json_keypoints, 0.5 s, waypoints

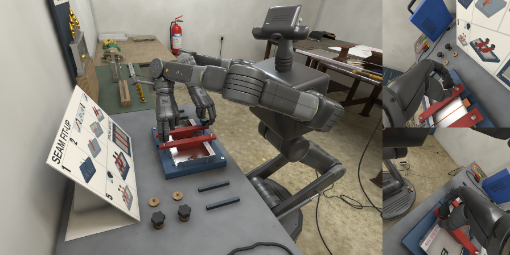R 376 -40 901, 0 0 -100, -30 95 0, 50, tips 15 14 124, 24 79 126, 6 79 125, -10 40 66, -21 39 60. L 568 51 926, -1 0 -100, -15 -99 0, 30, tips 14 -23 124, 24 -68 125, 6 -69 125, -10 -43 56, -22 -42 51. Base. Camera 677 658 1353, -28 -79 -55, -95 32 2
{"right": {"points": [375.5, -40.3, 1021.5, 386.0, -73.9, 901.5, 365.1, -7.0, 901.4], "thumb": [15.2, 14.2, 124.5], "index": [23.9, 79.2, 125.6], "middle": [6.2, 79.3, 125.5], "ring": [-9.5, 39.8, 66.2], "little": [-20.9, 39.4, 59.6]}, "left": {"points": [568.5, 50.4, 1045.8, 563.9, 25.9, 925.8, 571.5, 75.3, 925.9], "thumb": [14.1, -23.4, 124.0], "index": [24.1, -67.8, 125.2], "middle": [6.2, -69.0, 125.0], "ring": [-10.1, -42.8, 56.2], "little": [-21.9, -41.8, 51.1]}, "base": [0.0, 0.0, 0.000]}

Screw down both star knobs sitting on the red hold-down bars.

{"right": {"points": [375.5, -40.0, 1021.6, 386.2, -73.4, 901.6, 365.4, -6.5, 901.6], "thumb": [15.3, 13.9, 124.5], "index": [23.9, 79.4, 125.6], "middle": [6.1, 79.3, 125.5], "ring": [-9.6, 39.8, 66.3], "little": [-20.6, 39.5, 59.6]}, "left": {"points": [569.0, 36.8, 1038.9, 567.0, 19.9, 918.8, 568.6, 54.4, 918.9], "thumb": [16.5, -33.3, 122.0], "index": [23.4, -62.3, 124.1], "middle": [6.4, -64.0, 123.5], "ring": [-10.6, -42.2, 55.9], "little": [-21.4, -41.1, 52.1]}, "base": [0.0, -0.4, 0.000]}
